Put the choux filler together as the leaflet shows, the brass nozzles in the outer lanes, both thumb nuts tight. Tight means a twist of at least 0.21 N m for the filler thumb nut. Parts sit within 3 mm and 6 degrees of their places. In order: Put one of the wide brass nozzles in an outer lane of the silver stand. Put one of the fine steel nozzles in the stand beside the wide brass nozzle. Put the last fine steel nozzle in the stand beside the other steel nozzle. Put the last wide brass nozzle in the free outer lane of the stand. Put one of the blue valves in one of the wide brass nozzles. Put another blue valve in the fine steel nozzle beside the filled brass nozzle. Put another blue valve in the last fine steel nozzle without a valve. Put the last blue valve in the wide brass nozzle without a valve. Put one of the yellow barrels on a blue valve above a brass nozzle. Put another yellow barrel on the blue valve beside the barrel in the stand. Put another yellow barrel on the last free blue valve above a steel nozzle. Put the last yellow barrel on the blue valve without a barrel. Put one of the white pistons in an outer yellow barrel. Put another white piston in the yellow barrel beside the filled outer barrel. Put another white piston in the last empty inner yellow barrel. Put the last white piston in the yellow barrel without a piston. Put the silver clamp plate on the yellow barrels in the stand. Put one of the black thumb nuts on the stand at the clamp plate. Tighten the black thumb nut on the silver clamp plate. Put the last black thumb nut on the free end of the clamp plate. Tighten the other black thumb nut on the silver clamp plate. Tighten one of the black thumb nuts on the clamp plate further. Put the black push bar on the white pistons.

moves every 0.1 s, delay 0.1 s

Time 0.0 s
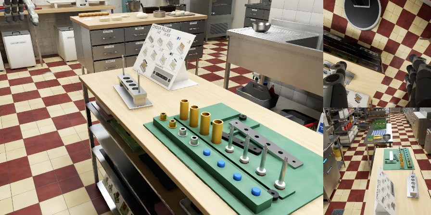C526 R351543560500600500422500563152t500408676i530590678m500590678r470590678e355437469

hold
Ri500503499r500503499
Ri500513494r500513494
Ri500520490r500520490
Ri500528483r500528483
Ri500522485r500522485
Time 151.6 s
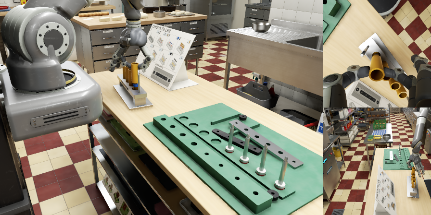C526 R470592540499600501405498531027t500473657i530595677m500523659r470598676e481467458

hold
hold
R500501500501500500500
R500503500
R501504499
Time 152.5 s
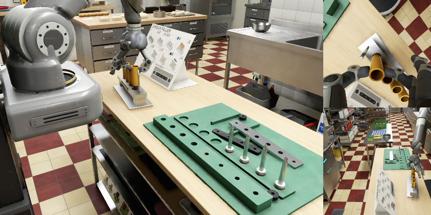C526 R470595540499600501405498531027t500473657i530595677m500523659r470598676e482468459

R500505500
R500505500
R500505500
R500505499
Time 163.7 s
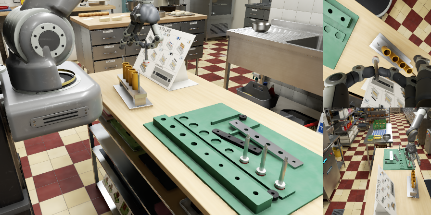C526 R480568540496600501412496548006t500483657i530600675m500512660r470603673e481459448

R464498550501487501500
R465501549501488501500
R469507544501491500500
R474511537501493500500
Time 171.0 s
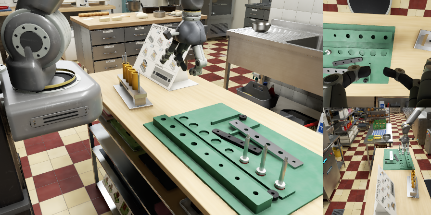C526 R525576477499600502452497588028t500473658i530622659m500524660r470624657e482445412

R536511450499513499500
R536512451499513499500
R536513451499512500500
R536515452499511500500
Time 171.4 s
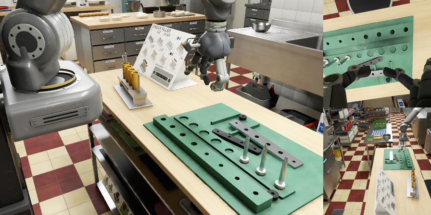C526 R541581455500600502471498596028t500473658i530622659m500524660r470624657e486447405

R535517453499511499500
R532519455499509499500
R529521459499508499500
R523523469499506499500
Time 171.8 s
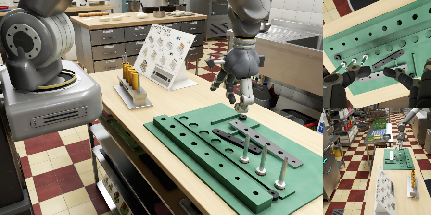C526 R556589434499600501487499599028t500473658i530622659m500524660r470624657e494452398

R516524479499504499500
R507520490r500500499
R502515497
R500507501r500501499
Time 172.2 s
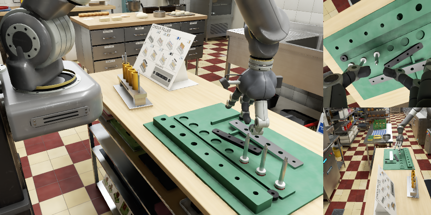C526 R564599424500600500494500600028t500473658i530622659m500524660r470624658e502459394

R499502501500500500500
hold
hold
R499505501
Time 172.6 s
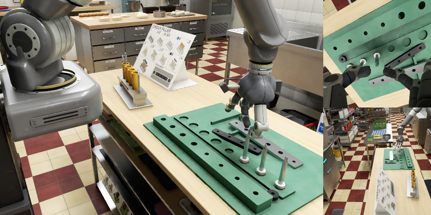C526 R564601424500600500494500600028t500473658i530622659m500524660r470625656e503460395

R498511501
R498518500
R499522500
R500520500
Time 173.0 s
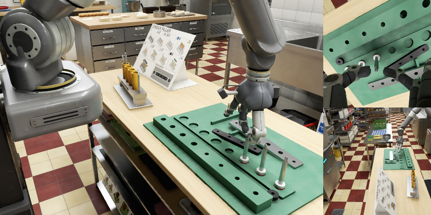C526 R563607424500600500494500600028t500473658i530622659m500524660r470625657e505462395

R500514500
R500507500
R500502500
hold
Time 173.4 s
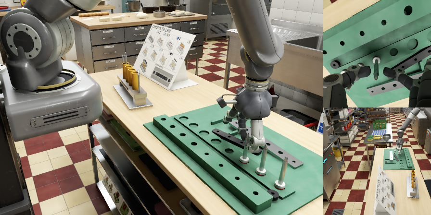C526 R563613424500600500494500600028t500473658i530622659m500524660r470625657e508466396

hold
Rt500505500i500502498m500495500
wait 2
Rt500503500i500503497m500495500
Rt500503500m500495500
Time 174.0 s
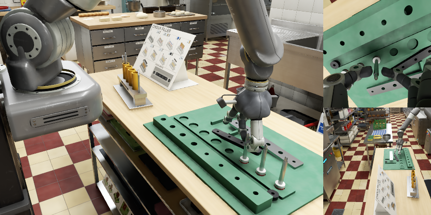C526 R563613424500600500494500600019t500478658i530621660m500520660r470625657e508466396

Rt500503500
Rt500504500m500495500
Rt500504500m500495500
Rt500504500m500495500
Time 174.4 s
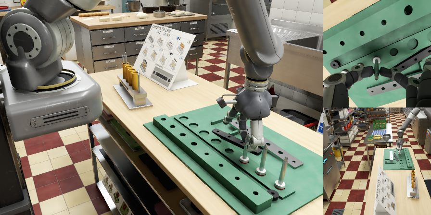C526 R563613424500600500494500600010t500481658i530621660m500514660r470625657e508466396

Rt500501498i500503497m500497498r500499501
Rt500505496i500500499m500490494r500494505
Rt500509493i500496503m500484489r500493506
R500498500t500510494i500494505m500483490r500493506
R500495500t500511494i500494504m500483490r500492506
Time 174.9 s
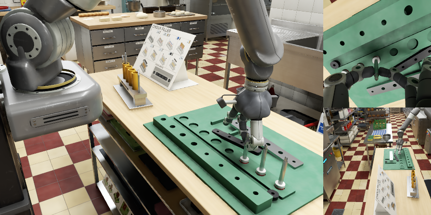C526 R563613424500600500494500600007t500482657i530617664m500512659r470621660e508466396

R500491500t500511495i500496503m500483491r500492506
R500488500i500497502r500492506
R500487500i500495503r500492505
R500490500i500497502m500483490r500492505
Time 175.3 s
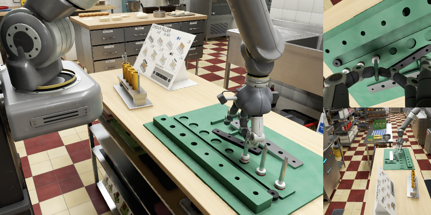C526 R563609424500600500494500600006t500483657i530611668m500512659r470612667e507464396

R500494500i500497502r500493504
R500497500i500496502r500493504
Ri500497501r500494503
hold
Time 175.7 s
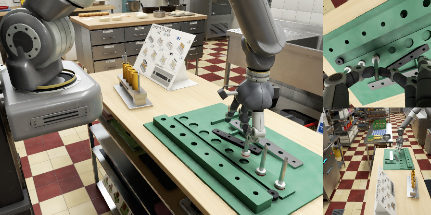C526 R563606424500600500494500600006t500483657i530606671m500512659r470603673e505462395

Ri500496502r500496501
R499497501i500494503r500496501
R497492503500499500500
R494486508500498500500i500495502r500498501
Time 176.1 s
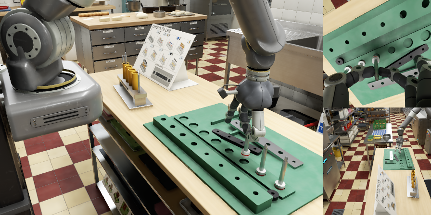C526 R563605424500600500494500600006t500483657i530600674m500512659r470596675e505462396

R488482515500497500500
R481479525500495500500t500510495i500497501
R475477534500493500500
R471477540500491500500e480485511
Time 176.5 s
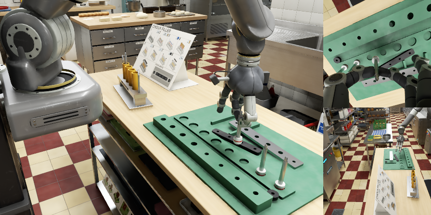C526 R556597433500600500488500599006t500483657i530595676m500512659r470595676e499456398

R468478544501490500500
R467480545501489501500
R466481546500488501500
R466483546500488501500
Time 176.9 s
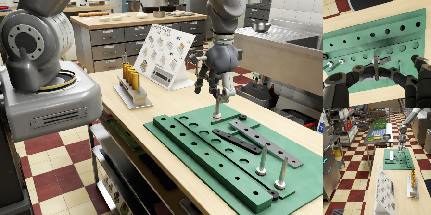C526 R542587453501600501472499596006t500483657i530595676m500512659r470595676e490450404

R466484547501487501500
R465485547501486501500
R465486546501486501500
R465487547501485501500
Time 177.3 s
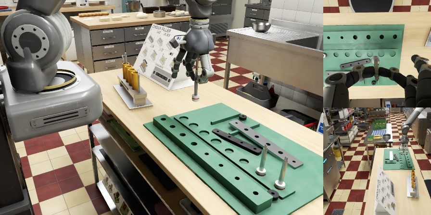C526 R527580474500600501452499588006t500483657i530595676m500512659r470595676e484446411

R466487547501485501500
R466488547501485501500
R465490548500485501500
R465490548501485500500
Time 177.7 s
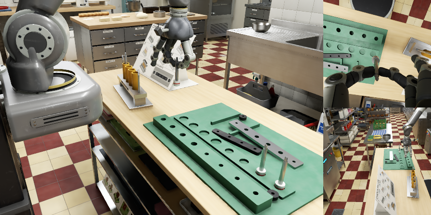C526 R511574495498600502433498574006t500483657i530595676m500512659r470595676e481446419

R465490548501485500500
R464491547501486501500
R465493548501486501500
R465494548501486501500
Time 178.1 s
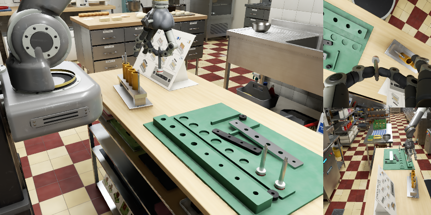C526 R495570516497600502418497557006t500483657i530595676m500512659r470595676e481450430

R464495547501486501500
R464496547501487500500e500519534
R464498548501488500500m500482489
R465501547501489500500
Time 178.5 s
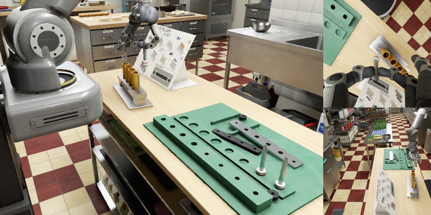C526 R479568538496600502408496539006t500483657i530595676m500512659r470595676e482457445

R466503545501490500500
R469505540501491500500
R474508533501493500500
R482510523501496500500
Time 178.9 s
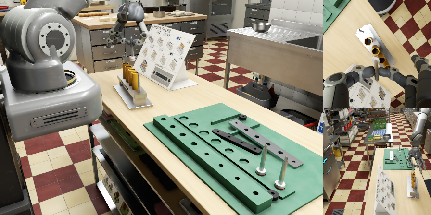C526 R464570557496600501403496524006t500483657i530595676m500512659r470595676e477468462

R489511514501497500500
R495510506
R499510502
R500507500
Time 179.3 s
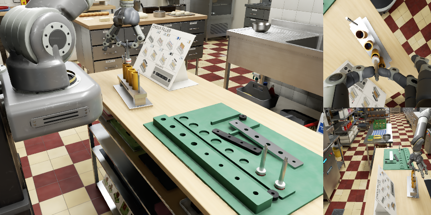C526 R460575563496600501402496521006t500483657i530595676m500512659r470595676e474474469

R500504499
hold
hold
hold
R500500500500500501500
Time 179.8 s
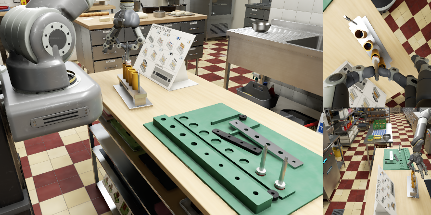C526 R460577563496600501402495521006t500483657i530595676m500512659r470595676e475475469

R500503499
R501505499499500501500
R501505500
R500505500
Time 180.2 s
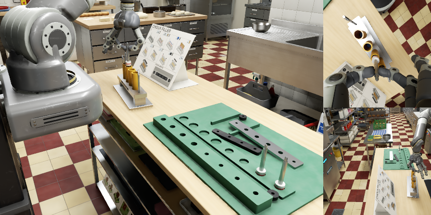C526 R460578562494600501402494521006t500483657i530595676m500512659r470595676e475476470

R500504500
R500504500
R500505500
R500505499
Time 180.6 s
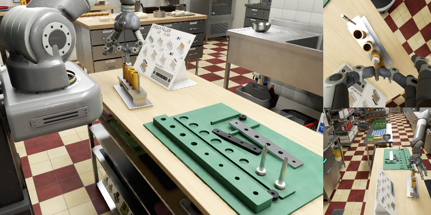C526 R460580563494600501402494521006t500483657i530595676m500512659r470595676e476477470

R500505499
R500505499
R500505500
R500505500
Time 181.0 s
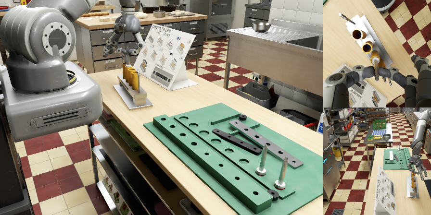C526 R460583562494600500402494521006t500483657i530595676m500512659r470595676e476478471

R500505500
R501505499
R501505499
R500505500
